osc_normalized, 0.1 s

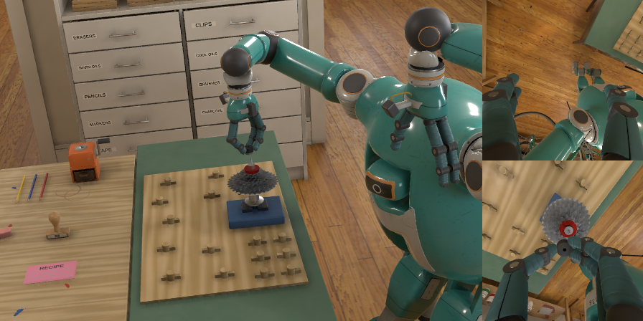R 354 -315 236, -6 -1 -100, -96 -29 6, 15, tips 0 -16 144, 12 16 145, -12 16 146. L 302 319 470, 0 0 -100, 0 -100 0, 126, tips 0 75 145, 12 -74 147, -12 -74 147. Base. Camera 1024 1226 1092, -34 -81 -47, -90 42 -7

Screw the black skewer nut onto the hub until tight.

[-0.019, -0.022, -0.035, -0.006, 0.001, 0.020, 0.99, 0.000, 0.000, 0.000, 0.000, 0.000, 0.000, 0.000, 0.000, 0.000, 0.000, 0.000, 0.000, 0.000, 0.000, 0.000, -1.00, 0.000, 0.000, 0.000, 0.000, 0.000, 0.000, 0.000, 0.000, 0.000, 0.000, 0.000, 0.000]
